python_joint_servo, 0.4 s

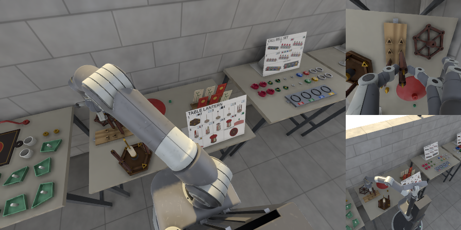R joints -39 51 -10 74 -10 61 14, 642 370 960, 8 0 -100, 100 -1 8, 16, tips 0 -21 175, 30 104 172, 0 18 177, -30 104 172. Torso joints 820. Base. Camera 10 134 1680, 55 -19 -81, -33 -95 0
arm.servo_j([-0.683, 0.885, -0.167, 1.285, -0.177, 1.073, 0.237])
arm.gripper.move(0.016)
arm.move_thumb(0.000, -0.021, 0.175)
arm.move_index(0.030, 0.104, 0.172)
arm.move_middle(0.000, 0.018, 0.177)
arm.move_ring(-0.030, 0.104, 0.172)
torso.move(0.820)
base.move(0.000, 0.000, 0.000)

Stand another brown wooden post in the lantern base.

arm.servo_j([-0.746, 0.753, -0.205, 1.371, -0.197, 1.135, 0.334])
arm.gripper.move(0.001)
arm.move_thumb(0.000, -0.007, 0.170)
arm.move_index(0.030, 0.099, 0.175)
arm.move_middle(0.000, -0.006, 0.167)
arm.move_ring(-0.030, 0.096, 0.176)
